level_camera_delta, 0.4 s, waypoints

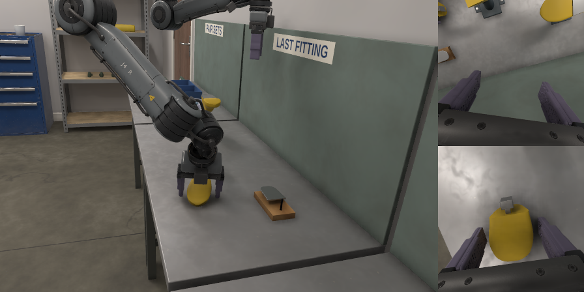R -30 431 791, -4 92 38, 100 3 4, 84. L 121 110 1101, 0 100 0, 17 0 98, 94. Base. Camera 1243, 2 36 93, 100 -5 0

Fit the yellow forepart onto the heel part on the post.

R500502500499500500460 L500500499 B500500500
